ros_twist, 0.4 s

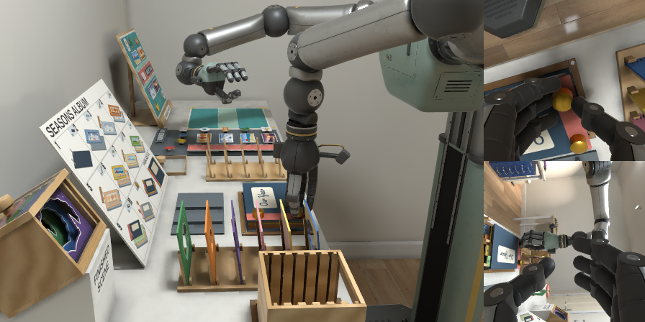R 531 -91 229, -55 84 -1, -1 0 100, 20, tips 0 -20 145, 23 18 146, 0 18 147, -23 18 147. L 432 272 51, 0 0 -100, 40 92 0, 20, tips 0 17 144, 23 -13 145, 0 -21 147, -23 -14 145. Base. Camera 628 1124 471, -9 -93 -35, -100 9 1

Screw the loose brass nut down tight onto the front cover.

right_twist: {linear: {x: 0.000, y: 0.000, z: 0.000}, angular: {x: 0.00, y: 0.00, z: 0.00}}
right_gripper: {position: 0.020}
right_thumb: {thumb_x: 0.000, thumb_y: 0.000, thumb_z: 0.000}
right_index: {index_x: 0.000, index_y: 0.000, index_z: 0.000}
right_middle: {middle_x: 0.000, middle_y: 0.000, middle_z: 0.000}
right_ring: {ring_x: 0.000, ring_y: 0.000, ring_z: 0.000}
left_twist: {linear: {x: 0.001, y: -0.002, z: -0.002}, angular: {x: -0.01, y: 0.01, z: -2.24}}
left_gripper: {position: 0.005}
left_thumb: {thumb_x: 0.000, thumb_y: -0.003, thumb_z: 0.000}
left_index: {index_x: 0.000, index_y: 0.000, index_z: 0.000}
left_middle: {middle_x: 0.000, middle_y: 0.000, middle_z: 0.000}
left_ring: {ring_x: 0.000, ring_y: 0.000, ring_z: 0.000}
cmd_vel: {linear: {x: 0.000, y: 0.000}, angular: {z: 0.000}}
